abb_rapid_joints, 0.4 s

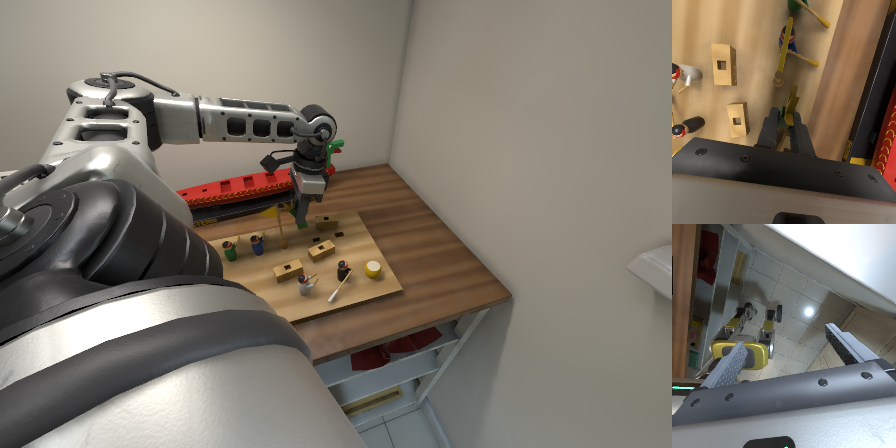R joints -9 134 49 115 -36 96 -145, 280 -210 404, 0 0 -100, 30 -95 0, 110. L joints 110 86 -122 101 -92 92 -6, 316 485 92, -24 8 -97, 35 94 0, 17. Torso joints 479. Base. Head 52 42. Camera 92 66 479, 46 59 -66, 78 -62 0
T_ROB_R: MoveAbsJ [-8.6,133.8,49.4,115.2,-35.7,96.5,-145.4], vmax, fine, tool0;
T_ROB_R: g_MoveTo 110.0;
T_ROB_L: MoveAbsJ [109.7,86.3,-121.8,100.9,-92.4,92.4,-6.2], vmax, fine, tool0;
T_ROB_L: g_MoveTo 17.0;
Set_torso [478.8];
Set_base [0.0,0.0,0.0];
Set_head [51.6,41.6];

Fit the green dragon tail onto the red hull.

T_ROB_L: MoveAbsJ [111.7,100.8,-114.2,98.4,-99.6,101.8,-21.5], vmax, fine, tool0;
T_ROB_L: g_MoveTo 0.0;
